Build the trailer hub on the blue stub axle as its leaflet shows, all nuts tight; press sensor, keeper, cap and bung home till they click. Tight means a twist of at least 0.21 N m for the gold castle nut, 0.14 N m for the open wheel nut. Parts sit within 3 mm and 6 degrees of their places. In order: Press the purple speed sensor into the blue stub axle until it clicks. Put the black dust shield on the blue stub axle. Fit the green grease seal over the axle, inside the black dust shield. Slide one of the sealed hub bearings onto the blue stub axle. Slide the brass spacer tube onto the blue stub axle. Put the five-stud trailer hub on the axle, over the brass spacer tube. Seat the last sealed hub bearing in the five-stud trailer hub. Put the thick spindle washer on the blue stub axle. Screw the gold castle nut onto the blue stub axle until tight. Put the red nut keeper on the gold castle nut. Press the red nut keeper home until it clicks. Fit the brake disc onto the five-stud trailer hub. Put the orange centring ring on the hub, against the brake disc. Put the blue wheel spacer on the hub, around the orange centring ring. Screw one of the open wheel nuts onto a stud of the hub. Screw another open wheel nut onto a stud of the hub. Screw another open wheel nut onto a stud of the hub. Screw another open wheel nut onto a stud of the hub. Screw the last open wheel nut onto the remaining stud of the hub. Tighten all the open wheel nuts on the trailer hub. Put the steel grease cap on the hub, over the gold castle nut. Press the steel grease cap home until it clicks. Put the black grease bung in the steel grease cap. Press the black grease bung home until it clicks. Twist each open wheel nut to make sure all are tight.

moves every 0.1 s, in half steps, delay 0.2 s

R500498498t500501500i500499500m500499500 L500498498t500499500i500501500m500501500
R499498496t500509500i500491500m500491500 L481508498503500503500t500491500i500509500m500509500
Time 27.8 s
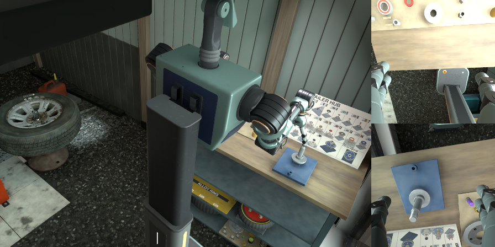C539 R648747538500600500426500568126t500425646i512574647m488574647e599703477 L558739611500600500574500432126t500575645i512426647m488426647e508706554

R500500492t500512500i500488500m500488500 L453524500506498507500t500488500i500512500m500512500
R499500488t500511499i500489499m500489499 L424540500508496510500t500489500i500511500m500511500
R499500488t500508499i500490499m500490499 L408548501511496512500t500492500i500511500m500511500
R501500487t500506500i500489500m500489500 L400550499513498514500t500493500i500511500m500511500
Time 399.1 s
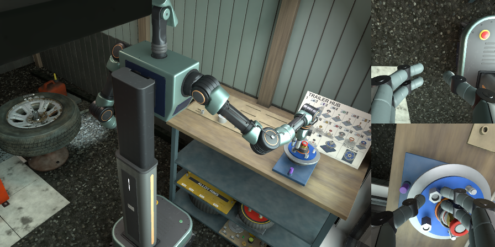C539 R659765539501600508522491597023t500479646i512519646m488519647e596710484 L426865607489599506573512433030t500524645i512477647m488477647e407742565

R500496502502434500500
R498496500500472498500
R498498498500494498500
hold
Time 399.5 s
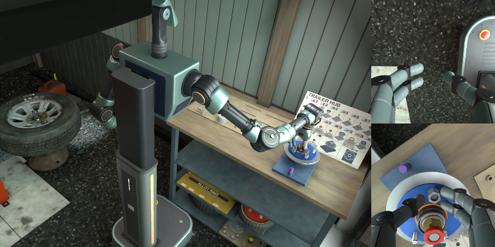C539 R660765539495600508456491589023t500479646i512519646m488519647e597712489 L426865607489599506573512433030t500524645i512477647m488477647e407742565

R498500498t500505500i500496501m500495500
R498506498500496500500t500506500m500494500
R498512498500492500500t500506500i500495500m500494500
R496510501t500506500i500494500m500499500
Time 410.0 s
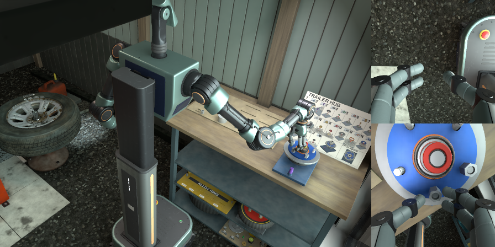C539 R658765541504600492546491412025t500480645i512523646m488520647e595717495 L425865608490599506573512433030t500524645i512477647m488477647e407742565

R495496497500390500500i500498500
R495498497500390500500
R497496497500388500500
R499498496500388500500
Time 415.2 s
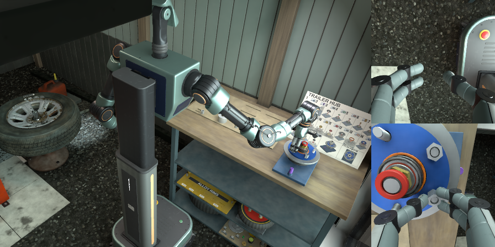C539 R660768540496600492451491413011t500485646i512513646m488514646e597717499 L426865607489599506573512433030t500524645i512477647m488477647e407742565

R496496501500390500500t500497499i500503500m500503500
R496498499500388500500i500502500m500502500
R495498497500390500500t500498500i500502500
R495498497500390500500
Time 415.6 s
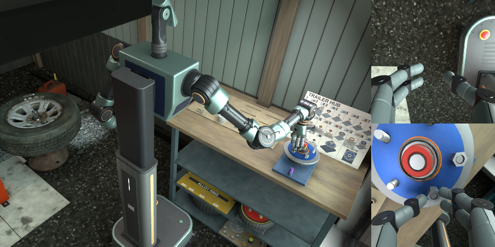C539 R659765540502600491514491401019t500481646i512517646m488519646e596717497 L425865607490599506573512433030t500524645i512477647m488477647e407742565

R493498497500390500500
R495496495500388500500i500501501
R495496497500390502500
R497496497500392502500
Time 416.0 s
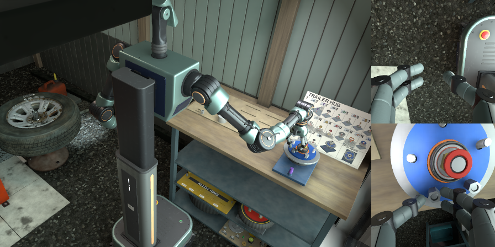C539 R658766540507600495580491441022t500480645i512518646m488519646e595716491 L426865607489599506573512433030t500524645i512477647m488477647e407742565

R499498496502388500500
R499498496502390500500
R499498494500388500500
R499498496500392500500
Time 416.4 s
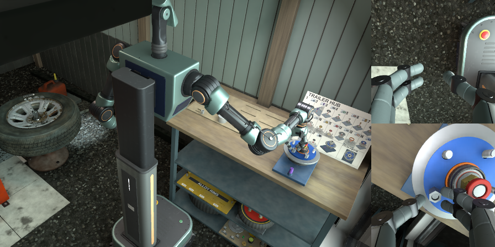C539 R658766539508600501598491515022t500480645i512519647m488519646e595712485 L426865607489599506573512433030t500524645i512477647m488477647e407742565

R502496498500390500500
R502496500500390500500
R502498498500390500500
R500498500500390500500
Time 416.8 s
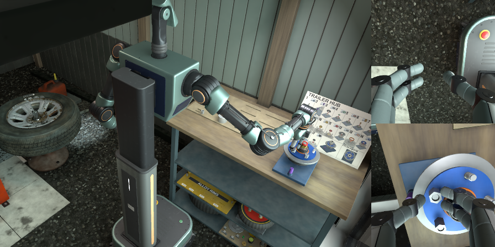C539 R659765539505600507557492582022t500480645i512519647m488519646e596710483 L426865607489599506573512433030t500524645i512477647m488477647e407742565

R500498500500388500500
R502498500502398500500
R500498500502432500500
hold
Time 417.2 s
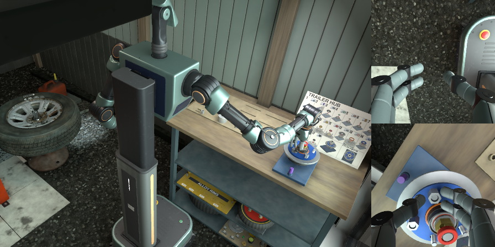C539 R659766539498600508482491598022t500480645i512519647m488519646e597711487 L426865607489599506573512433030t500524645i512477647m488477647e407742565

R496496501500496498500
hold
hold
hold
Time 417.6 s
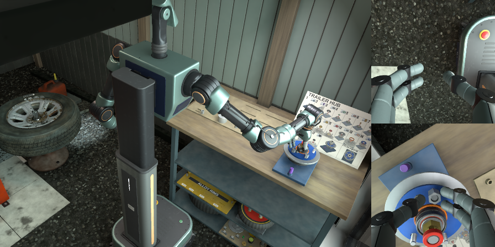C539 R659766539495600508454491588022t500480645i512519647m488519646e597712488 L426865607489599506573512433030t500524645i512477647m488477647e407742565

hold
R500506498500496500500t500505500i500494500m500495500
R500514498500492500500
R498510500t500505500i500494500m500495500
Rt500505500i500494500m500501500
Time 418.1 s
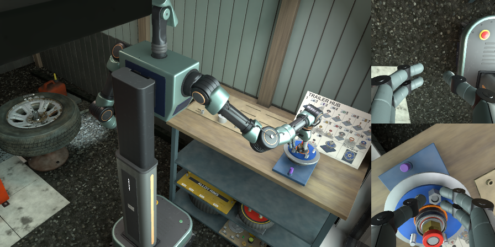C539 R659767539495600508452491587018t500482646i512517647m488517647e597712489 L426865607489599506573512433030t500524645i512477647m488477647e407742565

R498498498500506500500t500505500i500494500
R498498498500518500500t500500499i500493500
R496498499500552500500t500499500i500492499
R496500499498586500500t500503499i500495498m500498499
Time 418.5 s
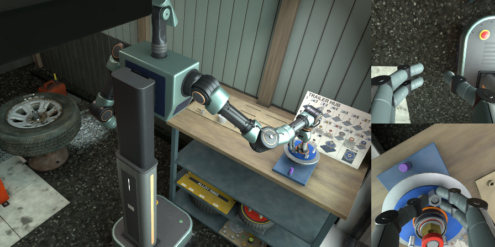C539 R659768539496600508454491588012t500486646i512513648m488518647e597713489 L426865607489599506573512433030t500524645i512477647m488477647e407742565

R496500499498604498500t500508498i500494497m500495499
R496498499500610498500t500512496i500492496m500492498
R498498500502608500500t500513495i500490495m500491497
R498498500500608500500i500489495
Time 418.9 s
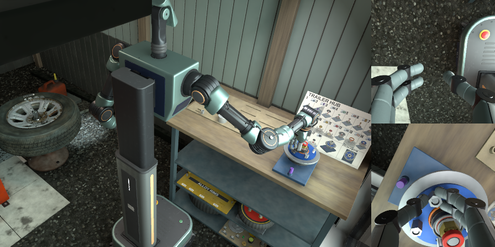C539 R659768539501600508513492599011t500486646i512511648m488517647e596712486 L425865607490599506573512433030t500524645i512477647m488477647e407742565

R498498500500612500500
R498498500500612500500i500490496
R498498500500614500500
R498498500500612500500
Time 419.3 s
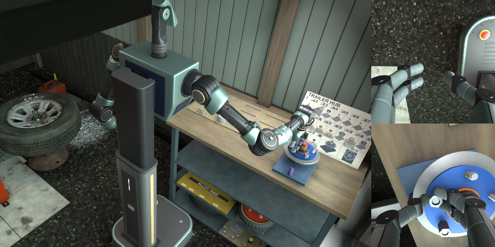C539 R658768539506600506579491561009t500487646i512510647m488516646e595712483 L425865608490599506573512433030t500524645i512477647m488477647e407742565

R498498500498612500500
R500498500498616500500
R500498500498614500500
R498498498500614498500
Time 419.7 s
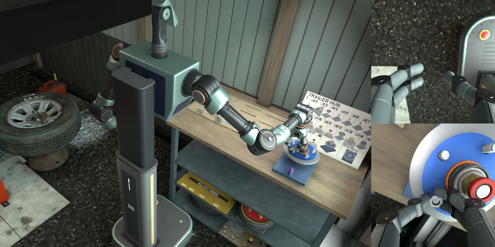C539 R658768540508600499598492484009t500487646i512510647m488517646e594714487 L426865608489599506573512433030t500524645i512477647m488477647e407742565

R498498498500614498500
R498498498498614500500
R495498497498582502500
R493498497500540500500
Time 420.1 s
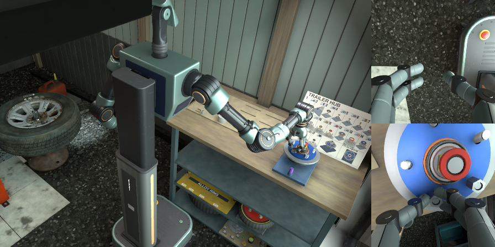C539 R659768541506600493556491418009t500487646i512509647m488516646e595717493 L426865608489599506573512433030t500524645i512477647m488477647e407742565

hold
hold
R496498489498486502500i500492497m500491497
R498498480498472502500
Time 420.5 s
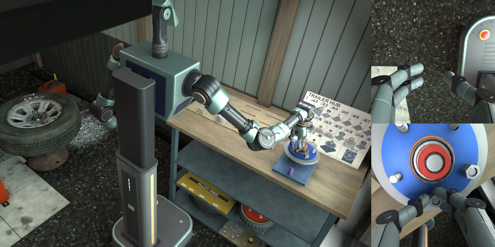C539 R659768541504600492532492406009t500487646i512509647m488516646e595718496 L426865607489599506573512433030t500524645i512477647m488477647e407742565

R504498471498462500500
R510498463498456500500t500513495m500494498
R516498462500448500500
R523498464500444500500
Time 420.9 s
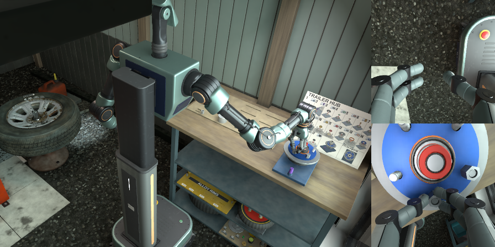C539 R660768538505600493550492414009t500486646i512509647m488515646e595717493 L425865608489599506573512433030t500524645i512477647m488477647e407742565

R526498468498442500500
R529498473498442498500
R532498477498444498500
R531498481500450498500
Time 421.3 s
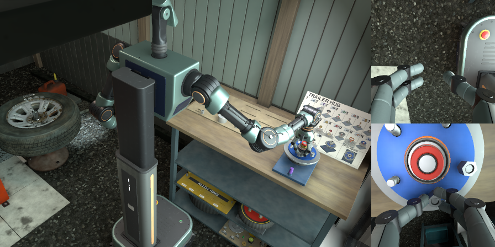C539 R665768533507600496580492440009t500486646i512509647m488515646e596713490 L425865607490599506573512433030t500524645i512477647m488477647e407742565

R528498486500458500500
R524498489498466500500
R514498491498480498500
hold
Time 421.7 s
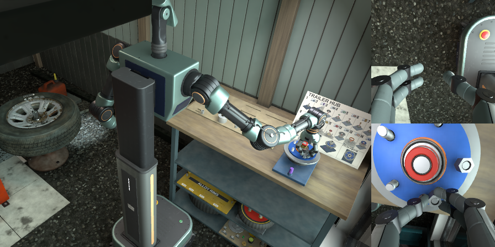C539 R671768531508600498595492470009t500486646i512509647m488515646e598712491 L425865608490599506573512433030t500524645i512477647m488477647e407742565

hold
Rt500510496i500495498m500495498
Rt500503499i500498500m500498500
Rt500499500i500501500m500501500
Rt500498500i500502500m500502500
Rt500497500i500504500m500504500
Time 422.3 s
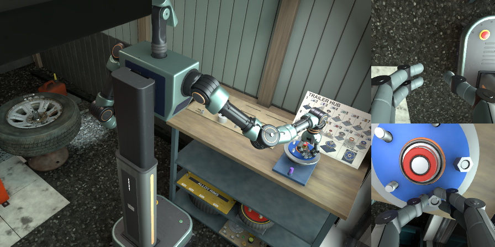C539 R672768531508600498597492475010t500485646i512509647m488515646e598712493 L425865608490599506573512433030t500524645i512477647m488477647e407742565

Rt500497500i500505500m500505500
Rt500491499i500515499m500509500
Ri500516499m500506500
Rt500495499i500511499m500503500
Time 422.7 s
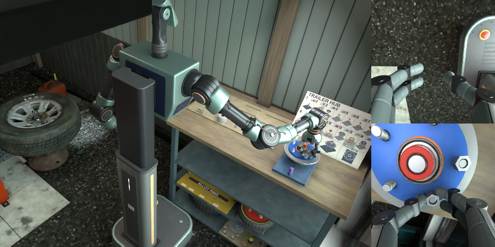C539 R673768530508600498597491475017t500481647i512513647m488518646e598712492 L426865607489599506573512433030t500524645i512477647m488477647e407742565

Rt500499499i500503500
Rt500501500i500498500
hold
R498492500
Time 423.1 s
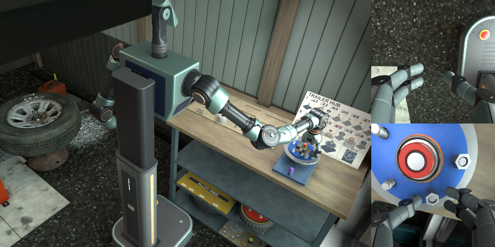C539 R673768530508600498597491475033t500474645i512526646m488524646e598712492 L426865607489599506573512433030t500524645i512477647m488477647e407742565

R496464501
R493434506
R483414516
R473418526500496502500
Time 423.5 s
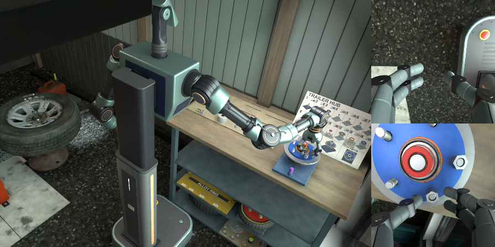C539 R673764530509600498597491476032t500475646i512524646m488524646e599711492 L426865607489599506573512433030t500524645i512477647m488477647e407742565

R468450533500472502500
R465490538498448502500
R455518549498434500500
R446526561498430500500
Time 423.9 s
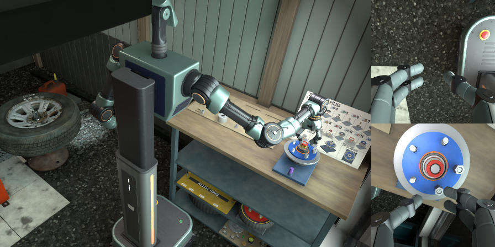C539 R668751536508600499599492488032t500475646i512524646m488524646e600707490 L426865607489599506573512433030t500524645i512477647m488477647e407742565

R441526568498430500500
R441524568496432501500
R439526568497430503500
R443526568498434502500
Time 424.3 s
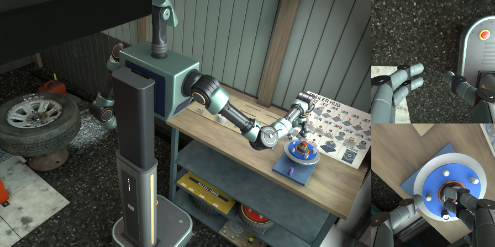C539 R657757549508600501592492538032t500475646i512524646m488524646e597714493 L426865607489599506573512433030t500524645i512477647m488477647e407742565

R443526566498432500500
R443526566498432500500
R443526566498432500500
R441526568498432500500
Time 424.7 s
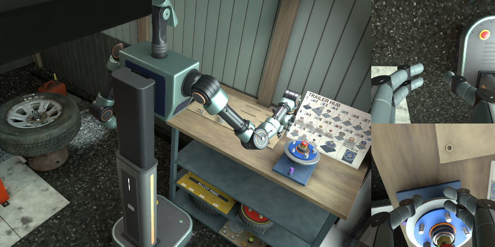C539 R645763563506600502563495578032t500475646i512524646m488524646e592724504 L426865607489599506573512433030t500524645i512477647m488477647e407742565

R441526568498430500500
R441526568496430501500
R441526566496432501500
R443526566498432500500
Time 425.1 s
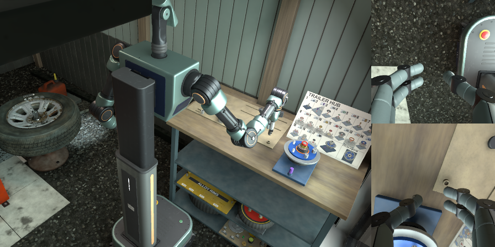C539 R634769578504600503518496598032t500475646i512524646m488524646e584733516 L426865608489599506573512433030t500524645i512477647m488477647e407742565

R443526566498432500500
R443526566498432500500
R443526566498432500500
R443526568498430500500
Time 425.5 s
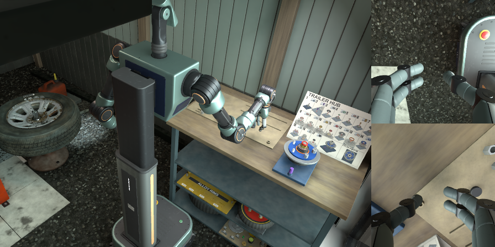C539 R622775592502600502469499595032t500475646i512524646m488524646e573738531 L426865608489599506573512433030t500524645i512477647m488477647e407742565

R443526568498430500500
R445526565498432500500
R451522556498440500500
R462516541498456500500
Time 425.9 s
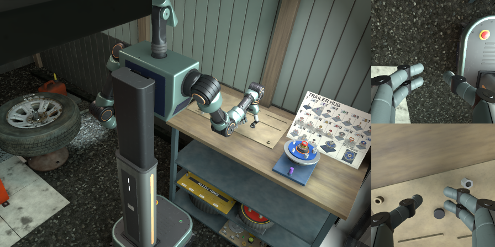C539 R610781607501600501427500568032t500475646i512524646m488524646e563739544 L425865608490599506573512433030t500524645i512477647m488477647e407742565

R478508521500476500500
R493502508500490500500
R502498498
hold
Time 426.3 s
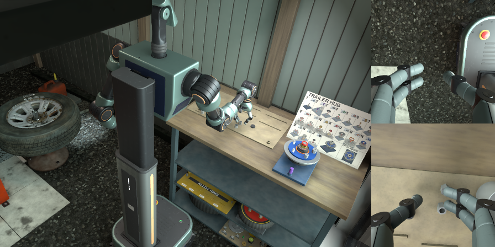C539 R603784614500600500411500546032t500475646i512524646m488524646e557738551 L425865608490599506573512433030t500524645i512477647m488477647e407742565

hold
hold
R501498496
hold
hold
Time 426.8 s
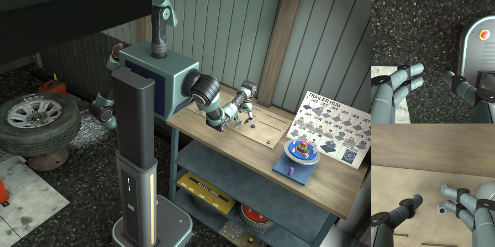C539 R604784614500600499411500546032t500475646i512524646m488524646e557738552 L425865608490599506573512433030t500524645i512477647m488477647e407742565

hold
R500494498 L500494498
R500482498e502482500 L500482498e500482500
R500464498e502464500 L500464498e500466502
R500450498e502454500 L500452500e500454500
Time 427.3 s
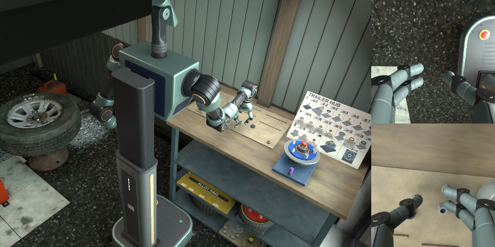C539 R604784614500600499411500546032t500475646i512524646m488524646e557738551 L425865608490599506573512433030t500524645i512477647m488477647e407742565

R500444498e502454502 L500444500e495452497
R500448498e502456502 L500448498e495454497
R500456498e502458500 L500456498e500458500
R500468498e502460498 L500468498e508464507
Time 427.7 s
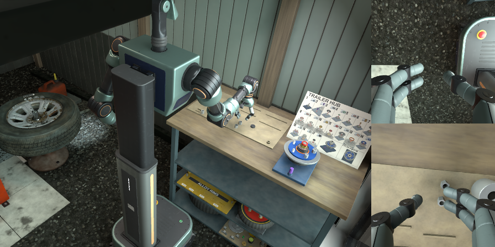C539 R604774614500600500411500546032t500475646i512524646m488524646e557729551 L425855608490599506573512433030t500524645i512477647m488477647e406733564

R500482498e500472498 Le510476508
hold
hold
hold
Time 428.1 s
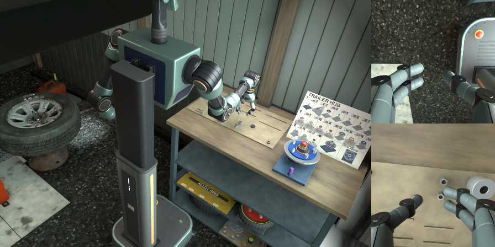C539 R604768614500600499411500546032t500475646i512524646m488524646e557721551 L425849607490599506573512433030t500524645i512477647m488477647e407725565

hold
B500500501
B497505510
B493512527
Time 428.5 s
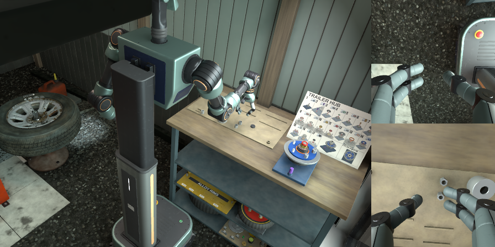C539 R604768614500600499411500546032t500475646i512524646m488524646e557721551 L426849607490599506573512433030t500524645i512477647m488477647e407726565

B488520544
B484526557
B482529563
B483527560
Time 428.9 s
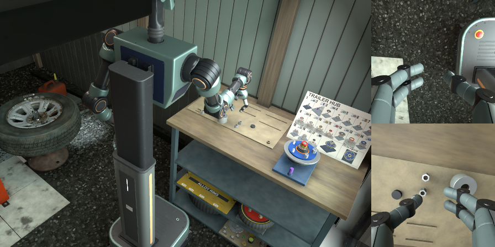C539 R591768626500600500407500538032t500475646i512524646m488524646e551722557 L413848603489599505579512440030t500524645i512477647m488477647e401726561

B486522549
B490515534
B496507516
hold
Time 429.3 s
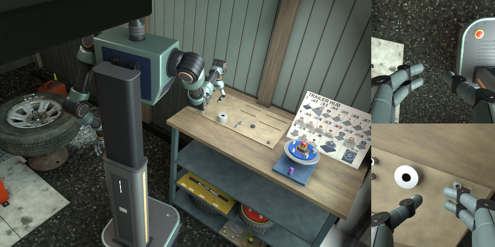C539 R560767644501600499403501522032t500475646i512524646m488524646e533721571 L389849593489599503588511453030t500524645i512477647m488477647e384726549

L504496501
R502500502500500502500
hold
hold
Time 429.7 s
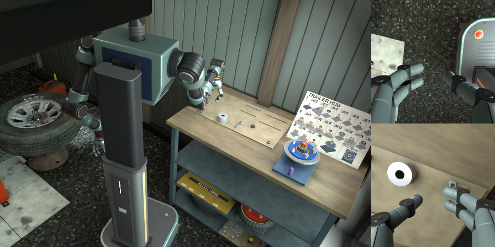C539 R560768646500600499402500521032t500475646i512524646m488524646e530721573 L389849592488599503588512455030t500524645i512477647m488477647e382726547

R495496495
hold
hold
hold
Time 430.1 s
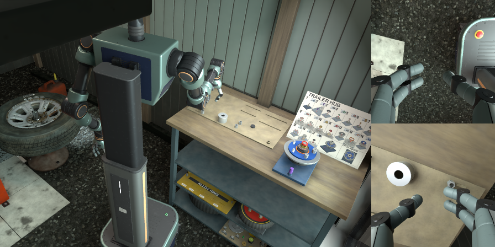C539 R559768645500600500402500521032t500475646i512524646m488524646e530721573 L388849592488599503588512455030t500524645i512477647m488477647e382726547

hold
R496504499500518500500
R490510502500538500500
R486518503500552500500
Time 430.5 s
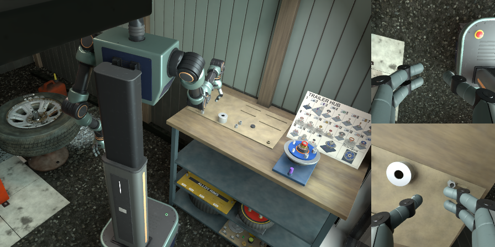C539 R559768646500600500402500522032t500475646i512524646m488524646e530721573 L388849592488599503588512455030t500524645i512477647m488477647e382726547

R487520505500560500500
R487522505500564500500
R487520507500566500500
R487520505500564500500
